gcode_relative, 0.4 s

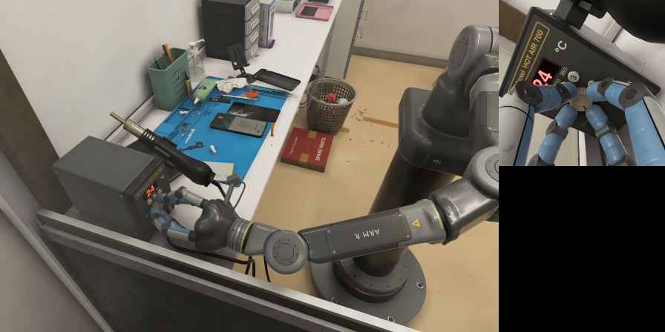R 493 -553 74, -7 -100 -1, 23 -1 -97, 19, tips 0 -17 147, 17 1 147, 0 18 147, -18 0 147. Camera 812 -278 567, -68 -22 -70, -32 95 2

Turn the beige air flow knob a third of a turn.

G91 G1 X0.2 Y0.0 Z0.3 A4.6 B46.5 C2.4 S3.9
